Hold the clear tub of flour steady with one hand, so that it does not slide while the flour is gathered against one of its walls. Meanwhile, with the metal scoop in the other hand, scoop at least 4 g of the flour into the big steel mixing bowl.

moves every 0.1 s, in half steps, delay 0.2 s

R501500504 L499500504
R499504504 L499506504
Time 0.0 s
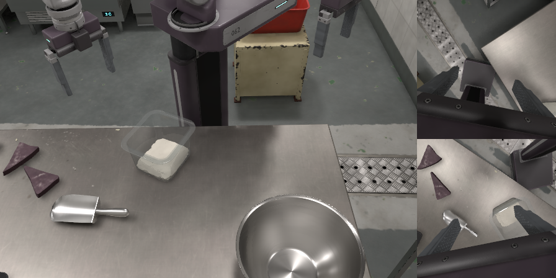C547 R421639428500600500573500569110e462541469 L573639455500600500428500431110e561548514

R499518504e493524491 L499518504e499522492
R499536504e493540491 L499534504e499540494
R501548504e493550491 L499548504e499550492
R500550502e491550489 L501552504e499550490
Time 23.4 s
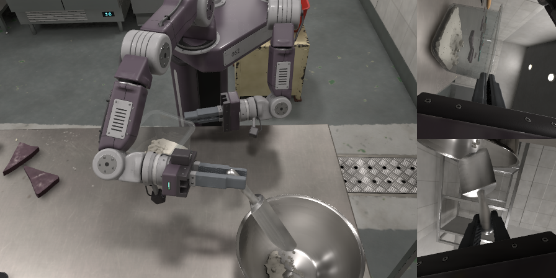C547 R511649357599503485513540591021e461615422 L474684438401500484500400500004e545629483

R499472506499502506500
R497444506500504512500
R489426509499506522500
R483424510498508530500
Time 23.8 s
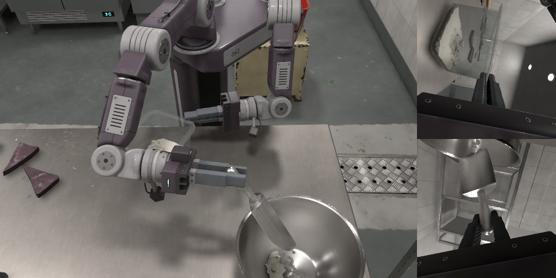C547 R511645357598506484513541590021e461612422 L474684438401500484500400500004e545629483

R475436509499510536500
R468454510501510536500
R463472509501510536500
R460486511501510536500
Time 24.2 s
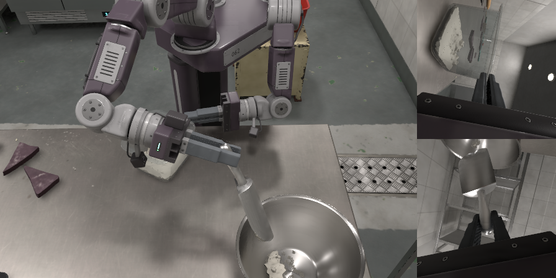C547 R506632358593528477509543590021e463590430 L474684438401500484500400500004e545629483

R458498511503510539500
R458506513503510539500
R456512513503510537500
R454518514505510537500
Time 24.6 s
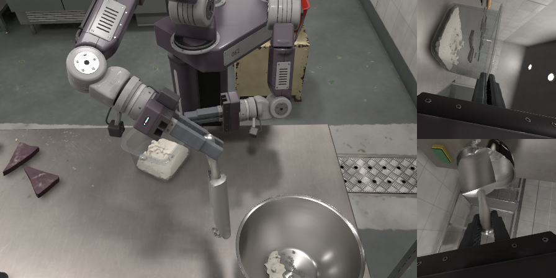C547 R499629359582550472504543590021e464578438 L474684438401500484500400500004e545629483

R452524514507510537500
R452528514507510537500
R450532514507510537500
R448534516507510537500
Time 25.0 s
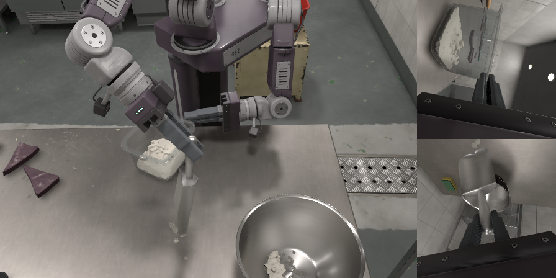C547 R487634361560574469499539592021e467572443 L474684438401500484500400500004e545629483

R447538518509510537500
R447538518509510537500
R445542517511510538500
R445546517511510538500
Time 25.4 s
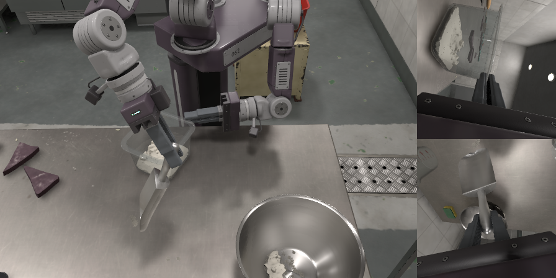C547 R476642364536589471496532595021e470569445 L474684438401500484500400500004e545629483

R445548517512510536500
R445550517512510536500
R445554519514510536500
R445556521516510536500
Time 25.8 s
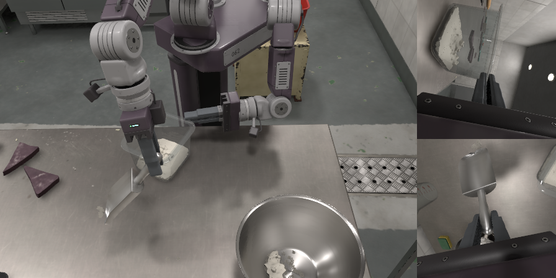C547 R466650366512596476496525597021e473569445 L474684438401500484500400500004e545629483

R445558521516510536500
R445562519516512536500
R445566521516512536500
R445570521518510536500
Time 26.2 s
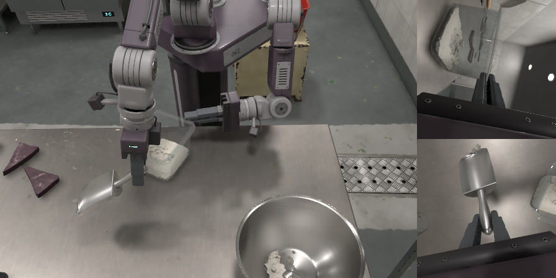C547 R454662369486598487498513599021e475573440 L474684438401500484500400500004e545629483

R447576523518510535500
R447582523518510535500
R449590522518510533500
R453596520518510531500
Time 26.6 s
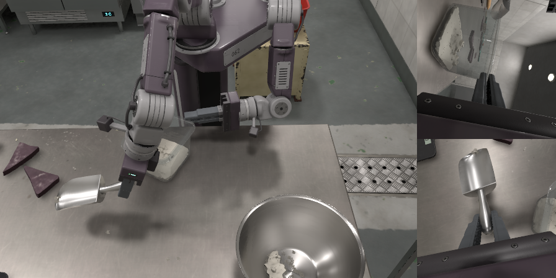C547 R441679373458591502505500600021e476584430 L474684438401500484500400500004e545629483

R463598520513506522500
R474594517506504513500
R484576512
R493556509
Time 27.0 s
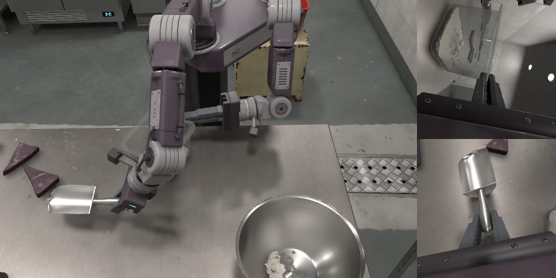C547 R432698376443581515512490599021e477605421 L474684438401500484500400500004e545629483

R499534508
R499520508
R501508506
hold
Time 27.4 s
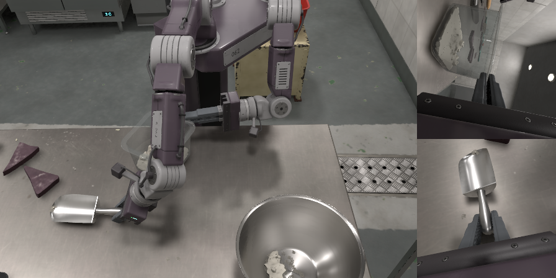C547 R430709376442580515512490599021e476616419 L474684438401500484500400500004e545629483

R501502506
hold
R501502506500500500525 L501502506500500500532
hold
R501496506500500498500 L503500506
R502486500 L513498508
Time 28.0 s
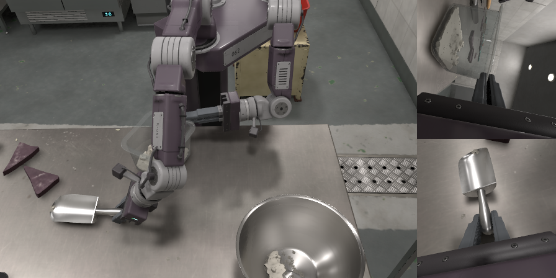C547 R430710377441579515513491599021e476617419 L474684438401500484500400500004e545629483

R502470502 L526498505
R510438503 L551494512
R516408504 L572484519
R520392504 L568454517
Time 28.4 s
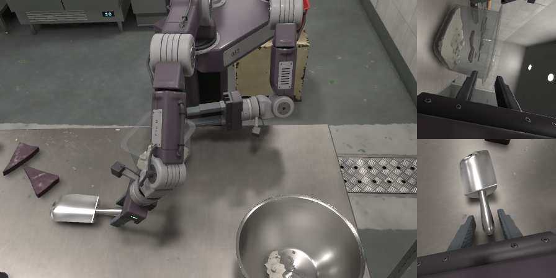C547 R430707376442580515512490599046e476614419 L477684438401500484500400500036e547629483

R522388501 L551426512
R522388499 L527406507
R522392499 L511402505
R520410501 L501414504
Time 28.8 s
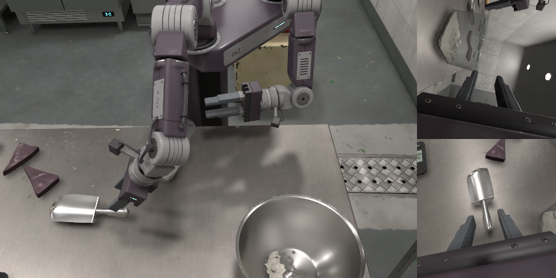C547 R434686376442580515512491599046e479599423 L490675441401500483500400500036e556619483

R516432502 L499434504
R510462503 L499462504
hold
hold
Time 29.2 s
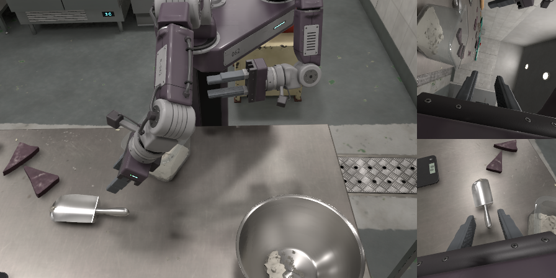C547 R438667375442580515512491599046e481591426 L492658441401500483500400500036e557603486

R499500504
hold
hold
hold
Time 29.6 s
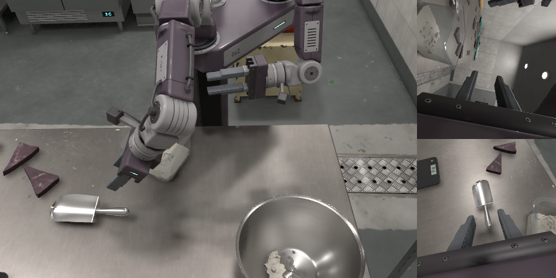C547 R439665374442580515512490599046e481590426 L492656441401500484500400500036e557602486

hold
hold
hold
hold
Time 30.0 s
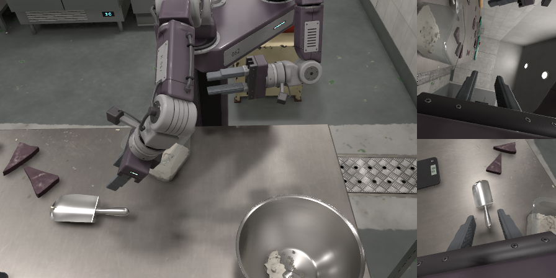C547 R439665374442580515512490599046e481590426 L492656441401500484500400500036e557602486

hold
hold
hold
hold
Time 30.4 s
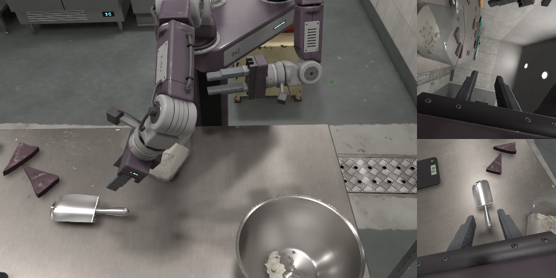C547 R439665374442580515512490599046e481590426 L492656441401500484500400500036e557602486

done
